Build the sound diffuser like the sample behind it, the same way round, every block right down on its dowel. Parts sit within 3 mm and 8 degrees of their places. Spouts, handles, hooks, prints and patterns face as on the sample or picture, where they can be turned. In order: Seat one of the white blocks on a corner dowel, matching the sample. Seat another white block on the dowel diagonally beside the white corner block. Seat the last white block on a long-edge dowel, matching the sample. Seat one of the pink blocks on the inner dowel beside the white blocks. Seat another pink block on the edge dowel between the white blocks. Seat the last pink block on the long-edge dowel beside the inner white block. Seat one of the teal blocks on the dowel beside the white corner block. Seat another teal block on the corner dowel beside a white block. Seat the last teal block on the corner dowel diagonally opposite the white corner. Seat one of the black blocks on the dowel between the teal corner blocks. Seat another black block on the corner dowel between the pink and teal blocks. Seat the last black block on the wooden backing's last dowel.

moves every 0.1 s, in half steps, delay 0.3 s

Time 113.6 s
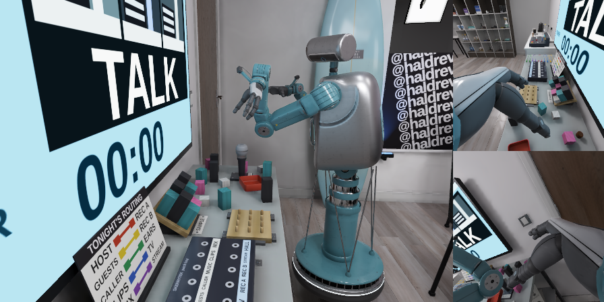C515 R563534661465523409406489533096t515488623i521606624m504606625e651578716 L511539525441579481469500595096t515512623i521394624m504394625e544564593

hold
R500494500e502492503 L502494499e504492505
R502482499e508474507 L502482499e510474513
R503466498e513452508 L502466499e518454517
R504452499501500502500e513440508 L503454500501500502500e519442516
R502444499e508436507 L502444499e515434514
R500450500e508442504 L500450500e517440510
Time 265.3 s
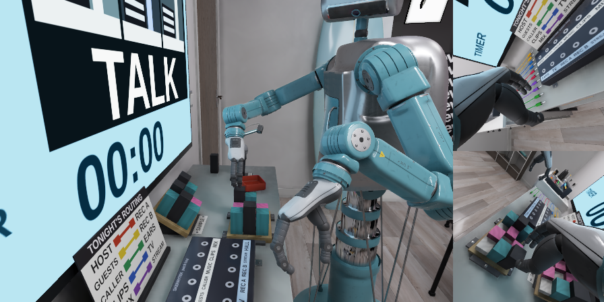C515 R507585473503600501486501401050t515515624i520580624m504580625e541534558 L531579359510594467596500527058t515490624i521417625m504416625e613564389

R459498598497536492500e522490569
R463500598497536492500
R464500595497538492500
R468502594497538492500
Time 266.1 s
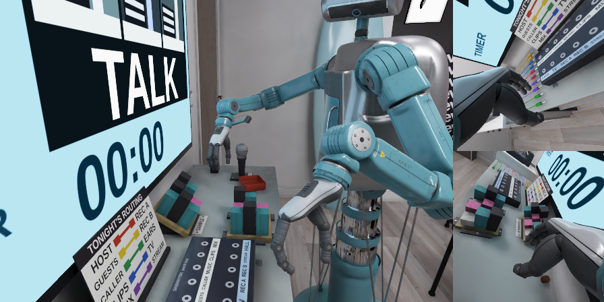C515 R493583507511599494444501417058t515510624i521584625m504583625e550532582 L531579359510594467596500527058t515490624i521417625m504416625e613564389

R481502592494536495500e534490545
R484502592494538495500
R484502592495538496500
R485504594493538498500
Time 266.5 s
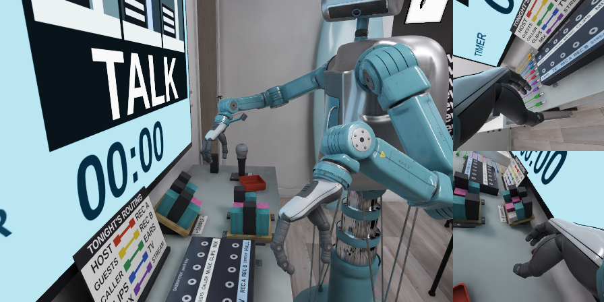C515 R488584528512598485422500438058t515510624i521584625m504583625e557531592 L531579359510594467596500527058t515490624i521417625m504416625e613564389

R488502594493538498500
R492504596493538498500
R492502599493538498500
R494504602493538498500
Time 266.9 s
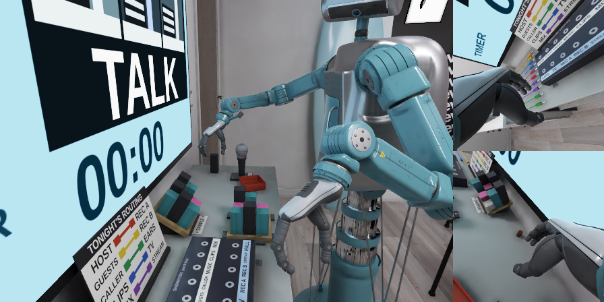C515 R485584548510597478408500461058t515510624i521583625m504583625e565530600 L531579359510594467596500527058t515490624i521417625m504416625e613564389

R497504605493536500500e536486528
R501510604493536500500
R501510602493534500500
R503516583494528499500
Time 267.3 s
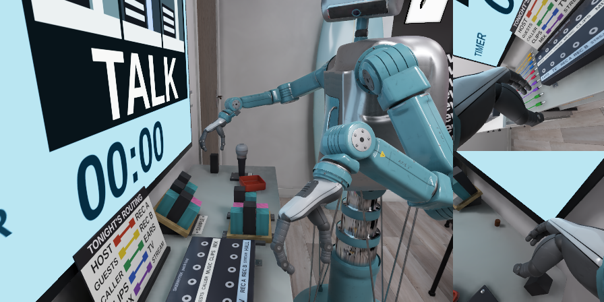C515 R483584568504596471401500488058t515510624i521583625m504583625e572528607 L531579359510594467596500527058t515490624i521417625m504416625e613564389

R501520562497522500500
R501516532498512501500
hold
hold
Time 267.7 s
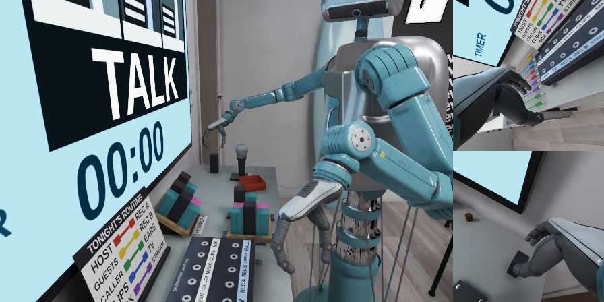C515 R483587587497594466401500510058t515510624i521583625m504583625e579527611 L531579359510594467596500527058t515490624i521417625m504416625e613564389

hold
R497522492t500506500i500494500m500495500
R495542486t500512500i500488500m500489500
R495550484t500512500i500488500m500488500
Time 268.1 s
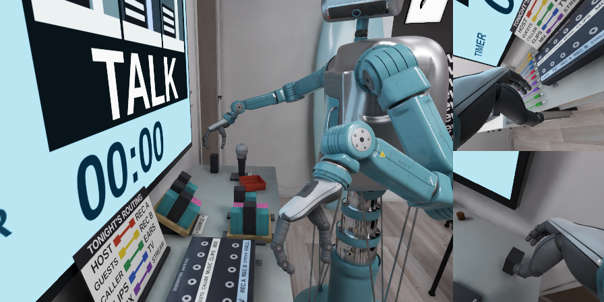C515 R483588590495594466401500514058t515510624i521583625m504583625e580527611 L531579359510594467596500527058t515490624i521417625m504416625e613564389

R498542487t500510500i500489500m500488500
R500526493t500509500i500489500m500488500
R500512497t500501500i500497500m501500500
R502508499t501514497i500494498m501499498
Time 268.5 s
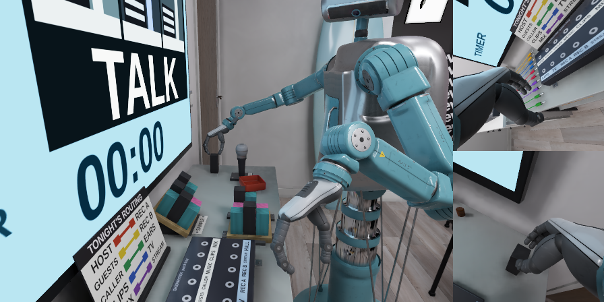C515 R483596587495594465401500514036t515521624i521572625m504572625e578531609 L531579359510594467596500527058t515490624i521417625m504416625e613564389

Rt502526492i499487495m500495497
R502506499t502528491i499484495m500492497
Rt502529491i499481494m500489497
Rt502528491
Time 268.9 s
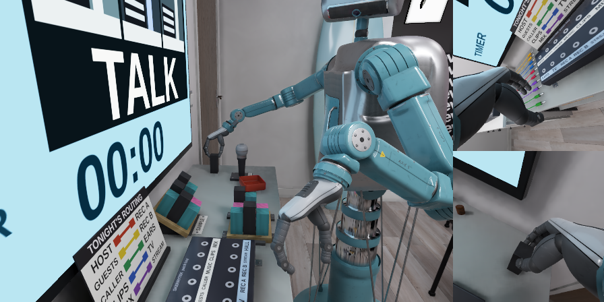C515 R482598587495594466401499514032t516523624i521569625m505570625e578532608 L531579359510594467596500527058t515490624i521417625m504416625e613564389

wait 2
R502486499
R502464496
R502436489
R505420476e507462520
R508416454
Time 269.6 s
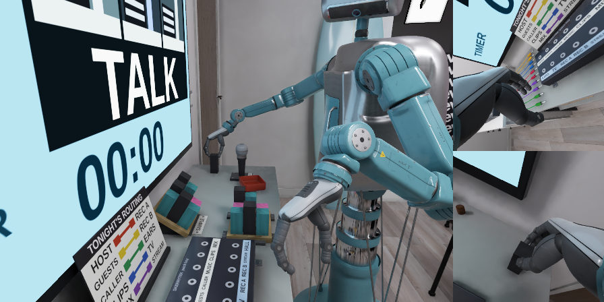C515 R483598587495594466401500514030t515524624i521568625m504569625e578532608 L531579359510594467596500527058t515490624i521417625m504416625e613564389

R511424432499498498500
R513438415
R513450405
R516466398
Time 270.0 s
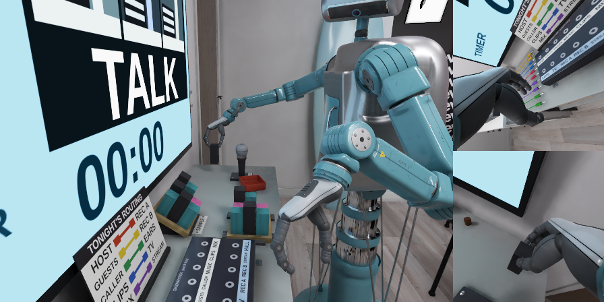C515 R484583581495594466401499514030t515524624i521568625m504569625e580525612 L531579359510594467596500527058t515490624i521417625m504416625e613564389

R518474394
R518482394
R518486394500498500500e460514470
R519488393e456516465
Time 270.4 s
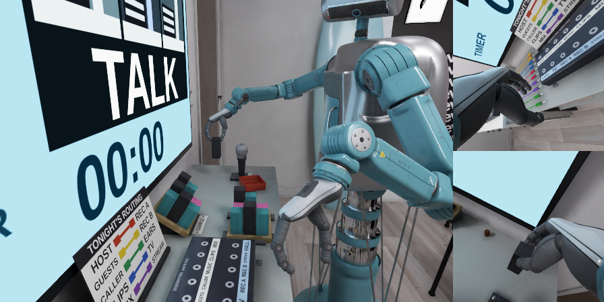C515 R487572562495594466401500513030t515524624i521568625m504569625e577524611 L531579359510594467596500527058t515490624i521417625m504416625e613564389

R518488394e452518459
R518490391
R517490392
R517488392500498500500
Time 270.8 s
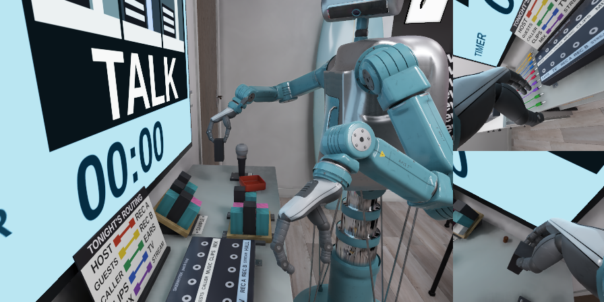C515 R490569540495594466401500512030t515524624i521569625m504569625e570528605 L531579359510594467596500527058t515490624i521417625m504416625e613564389

R518488394
R519488393e449512426
R519490393e450508420
R518490394e453506415
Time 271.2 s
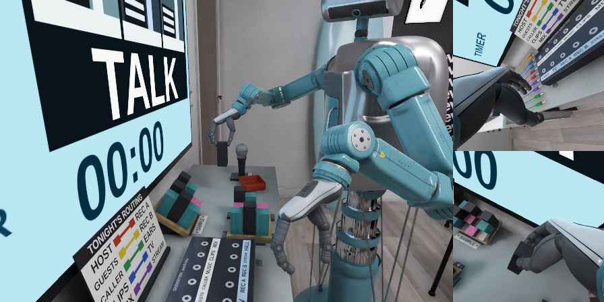C515 R494567517496594466401500512030t515524624i521568625m504569625e559533593 L531579359510594467596500527058t515490624i521417625m504416625e613564389

R518490394500498500500e460506410
R517490392e465502406
R517492392e472502403
R519496393e478500401
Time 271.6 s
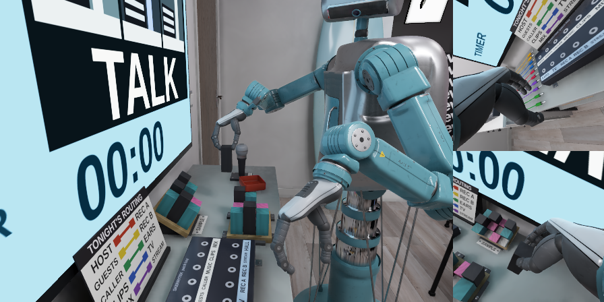C515 R497564495496594466401500512030t515524624i521568625m504569625e548535577 L531579359510594467596500527058t515490624i521417625m504416625e613564389

R519502396e485500404
R517512402e489494413
R515520416e491482429
R509528446e492478459
